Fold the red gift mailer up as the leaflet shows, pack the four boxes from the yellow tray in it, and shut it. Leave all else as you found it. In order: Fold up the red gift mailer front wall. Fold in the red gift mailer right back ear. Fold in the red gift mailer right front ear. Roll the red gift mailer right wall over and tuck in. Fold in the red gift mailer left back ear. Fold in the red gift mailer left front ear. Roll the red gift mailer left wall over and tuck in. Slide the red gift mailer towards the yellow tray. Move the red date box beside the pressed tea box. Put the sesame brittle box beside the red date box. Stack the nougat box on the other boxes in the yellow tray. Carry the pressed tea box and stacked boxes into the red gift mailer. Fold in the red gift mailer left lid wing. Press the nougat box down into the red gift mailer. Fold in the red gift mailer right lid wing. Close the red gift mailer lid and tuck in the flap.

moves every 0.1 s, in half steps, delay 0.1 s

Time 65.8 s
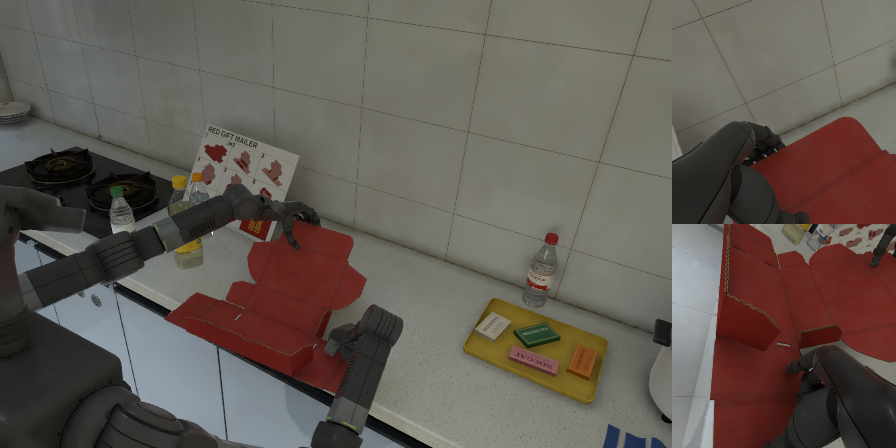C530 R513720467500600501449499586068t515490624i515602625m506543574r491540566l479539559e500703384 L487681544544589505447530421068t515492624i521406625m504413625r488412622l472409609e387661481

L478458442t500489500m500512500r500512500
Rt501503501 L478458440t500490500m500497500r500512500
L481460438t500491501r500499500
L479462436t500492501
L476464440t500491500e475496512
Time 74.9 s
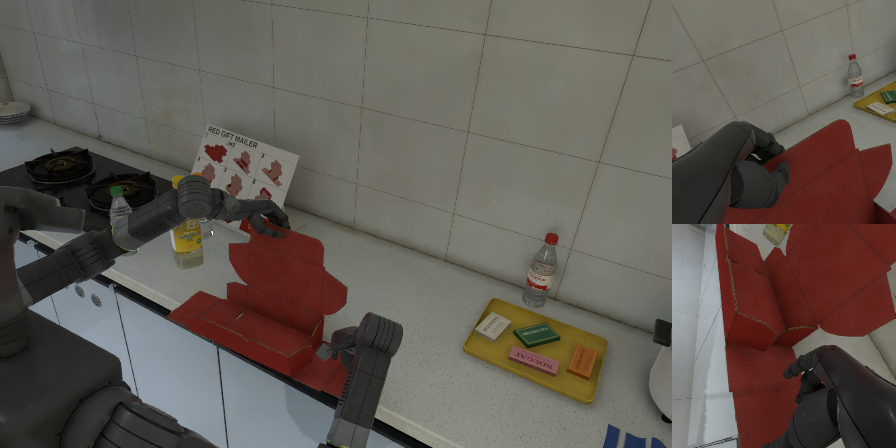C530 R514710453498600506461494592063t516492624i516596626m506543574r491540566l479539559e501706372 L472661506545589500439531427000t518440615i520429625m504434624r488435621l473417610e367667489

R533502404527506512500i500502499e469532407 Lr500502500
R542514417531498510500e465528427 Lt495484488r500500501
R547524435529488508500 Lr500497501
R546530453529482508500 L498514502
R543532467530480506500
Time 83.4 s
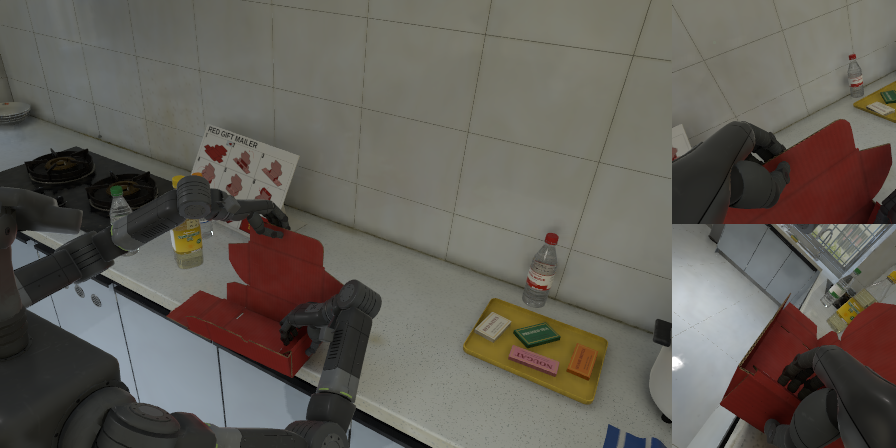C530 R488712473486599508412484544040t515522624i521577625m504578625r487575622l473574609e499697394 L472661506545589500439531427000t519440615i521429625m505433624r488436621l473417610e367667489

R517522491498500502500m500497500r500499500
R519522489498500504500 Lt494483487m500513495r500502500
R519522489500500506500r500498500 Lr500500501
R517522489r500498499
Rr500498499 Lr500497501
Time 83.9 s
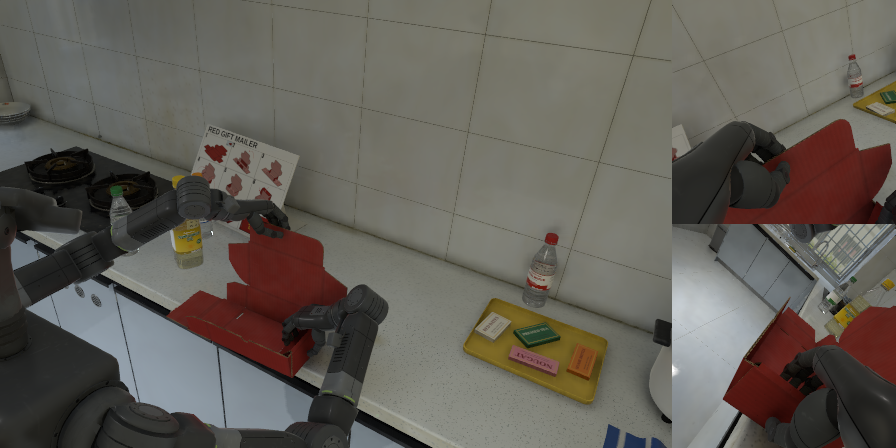C530 R490713473479597511412476541043t515524624i521582625m504582625r487579622l473574609e499698393 L472661506545589500439531427000t519440615i521429625m504433624r488437621l473417610e368667489

Rr501498499
R502500500500500500500r501499500
Lt494484488r500502499
Rr500499500
Rr500499500
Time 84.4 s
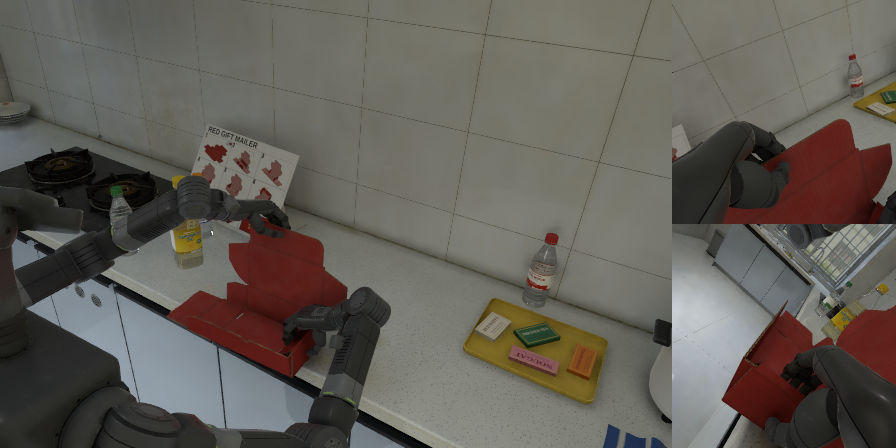C530 R489713473478597512412475541041t515524624i522581625m504580625r488579622l473574609e499698394 L472661506545589500439531427000t519440615i521428625m504433624r488435621l473417610e368667489

R504502496
hold
R506504496r500499500
R515514489498502498500
R523522484496504498500
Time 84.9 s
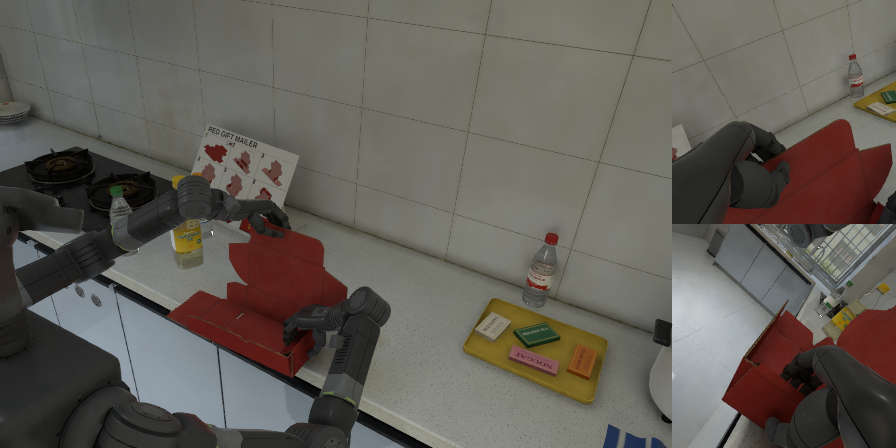C530 R490713473478597512412475541041t515524624i521581625m504580625r488578622l473574609e499698393 L472661506545589500439531427000t519440615i521429625m504433624r488436621l473417610e368667489

R521522486
Rr500499500
R515518489496502502500r500499500
R517516489498502504500
R517516489500500504500r500499500
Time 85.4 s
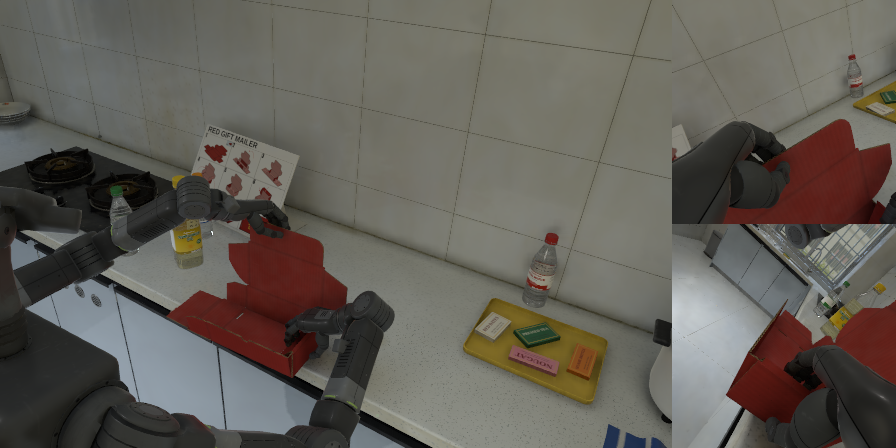C530 R491714472475596513413472541045t515524624i521585625m504584626r487583622l472576609e500699392 L472661506545589500439531427000t519440615i521428625m504433624r488436621l473417610e368667489

R517514489500500504500r500499500l500499500
R513512491
R513512491496502500500
Rl500499500
Rt500501500
Rt500502499i500488499m500491499
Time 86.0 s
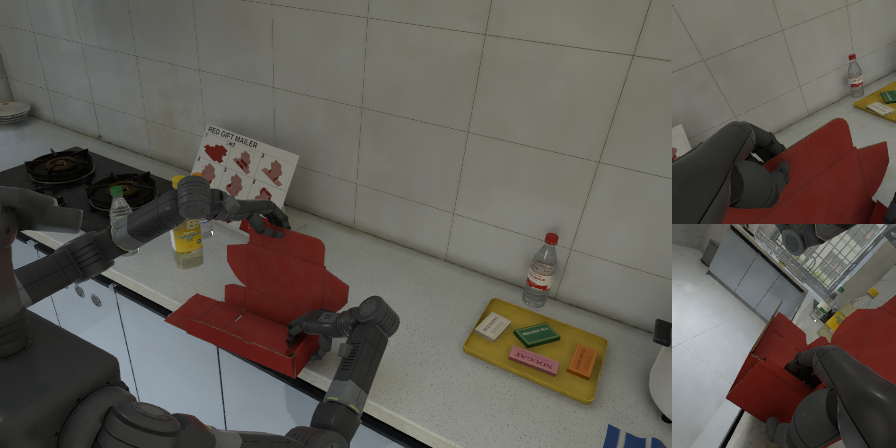C530 R492714472472595514414469540042t515527623i521584625m504584626r487583622l472577609e500699392 L472661506545589500439531427000t519440615i521428625m504434624r488436621l473417610e368667489

Rt500503499m500490499
Rt500503499i499487499
Rt500503500i499486499
Rt500504500m501489499
Rt500504500i500485499
Rt500504499r500498500
Rt501504499i500484499
Rt501504498i500484498m500488498r500497500l500498500
Rt501504499i500483498
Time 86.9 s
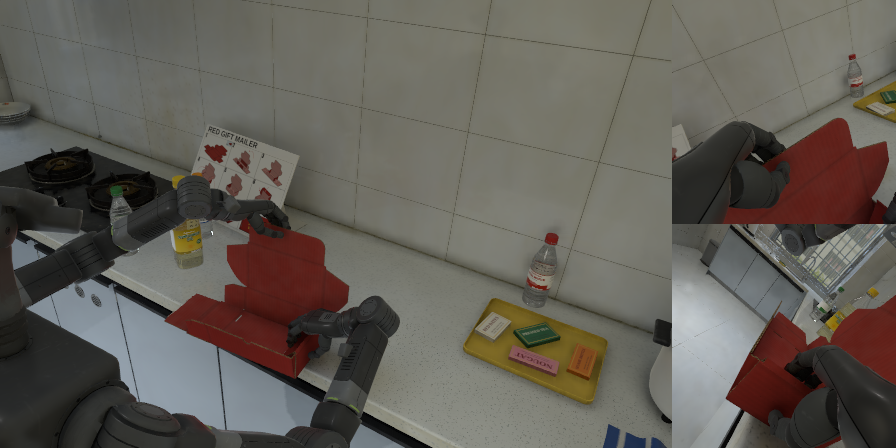C530 R492714472472595514414469540036t516532622i521583626m504583626r487583622l472577609e500699392 L472661506545589500439531427000t519440615i521428625m504434624r488436621l473417610e368667489

Rt500504499
R509512493t502508498m500491499r500498500l500498500
Rt502509497
Rt502510497i499485498m500490498r500497499
Rt503511497i499484498m500489498
Rt503512496
Rt503513496i499483498l501497500
Rt503514495i499482497r500497500
Rm500488498
Rt504515495i499481497r500496500
Rt504516494l500497500
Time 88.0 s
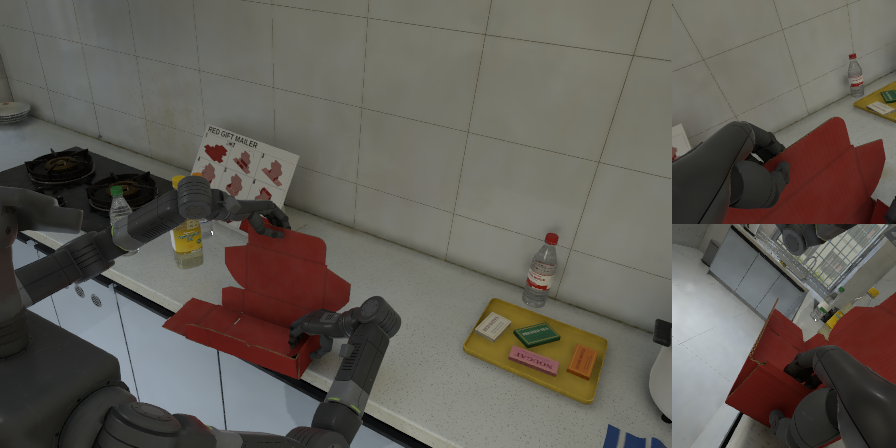C530 R493714471472595514414469540033t515533622i521580625m504581625r487581622l472576609e500699392 L472661506545589500439531427000t519440615i521428625m504434624r488436621l473417610e368667489

Rt504517494i499480497m500487498
Rt504518493
R506510494498504500500t504519492i500479496
R508510495500504504500t504520492i500478496m501487497r500496500
R509510493500502504500t505521491m501486497
R509508493500502504500
Rt505523491i499477496r501495499
Rt505523490i499476495m500485497
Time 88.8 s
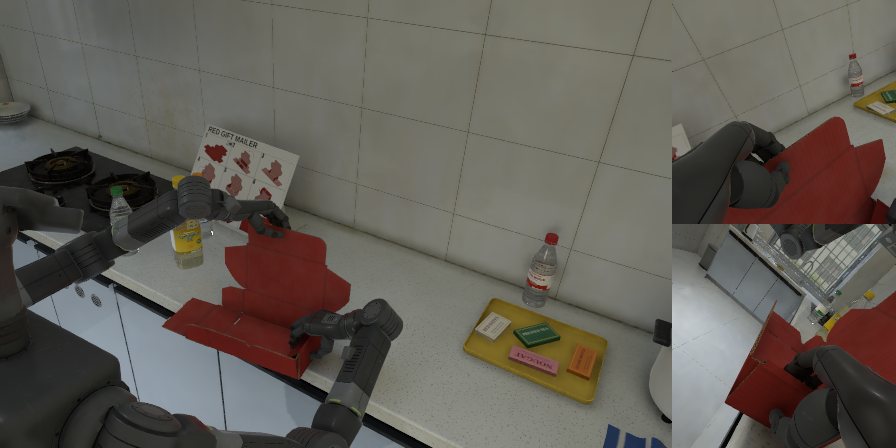C530 R493714471469594515415465540032t516533621i522580625m504581626r487581622l472576609e500699391 L472661506545589500439531427000t519440615i521428625m504434624r488436621l473417610e368667489

hold
Rt505525489i499475494r500495499l500496500
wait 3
R504510496495504490500
R500512496490504479500
R498516498486502475500
